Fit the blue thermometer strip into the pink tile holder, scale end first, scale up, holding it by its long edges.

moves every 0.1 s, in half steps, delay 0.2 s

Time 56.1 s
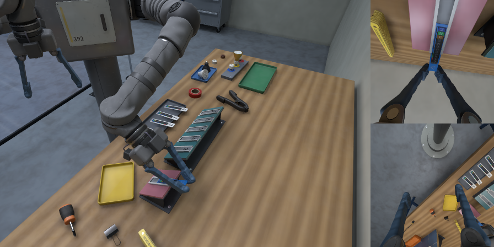C543 R401596395500600500592500538124e320548385 L502630334568562461551499586016e498553423

L483512510
L488510507
L493506504
L495504503
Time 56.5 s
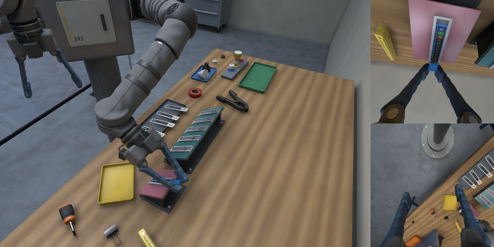C543 R401596395500600500592500538124e320548385 L498633336568562461551499586016e497554422

L498502501
hold
hold
L498502501500500500520
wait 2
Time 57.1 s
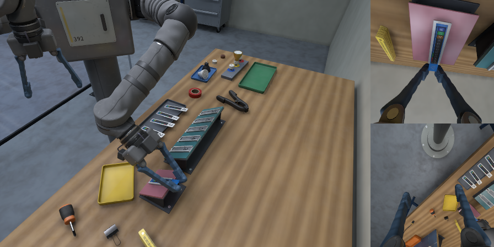C543 R401596395500600500592500538124e320548385 L497633337568562461551499586016e496554422

hold
hold
hold
L497488503500500500540
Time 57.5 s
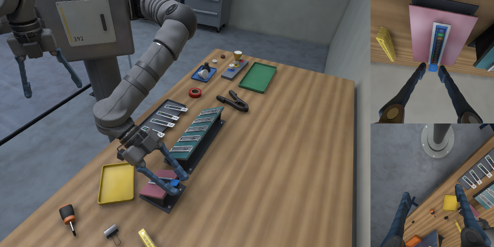C543 R401596395500600500592500538124e320548385 L496634337568562461551499586036e496554422

L488472507500500500540
L475444514500500500528
L463416521
L456396525
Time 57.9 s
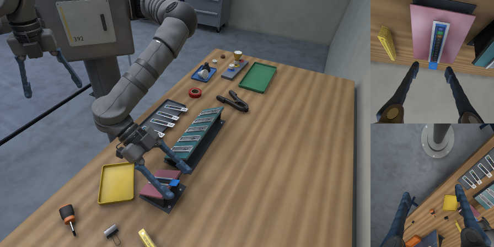C543 R401596395500600500592500538124e320548385 L495631338568562461551499586079e496553422

L455386527
L460394524
L468412518e490442514
L478440513
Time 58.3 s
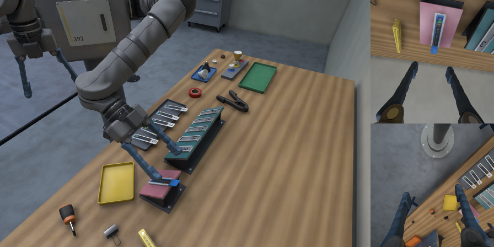C543 R401596395500600500592500538124e320549385 L488614342568562460551499586080e495541424

L488468505
hold
L498496499
hold
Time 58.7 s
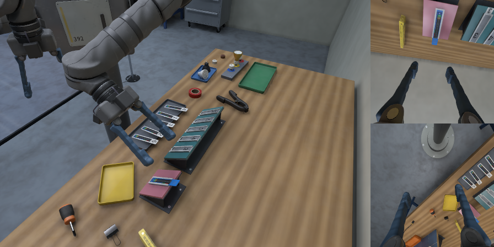C543 R401596395500600500592500538124e320549385 L485604344568562461551499586080e494533426

hold
hold
hold
hold
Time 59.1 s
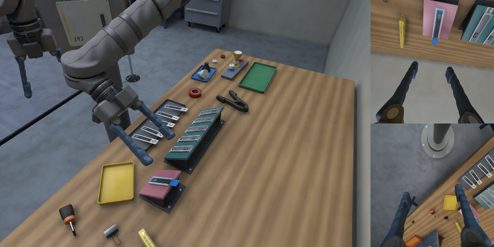C543 R401596395500600500592500538124e320548385 L485604344568562461551499586080e493532426

hold
hold
hold
hold
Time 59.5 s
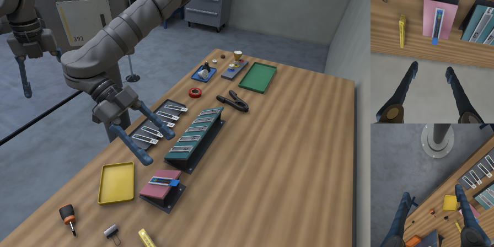C543 R401596395500600500592500538124e320548385 L485604344568562461551499586080e493532426

done
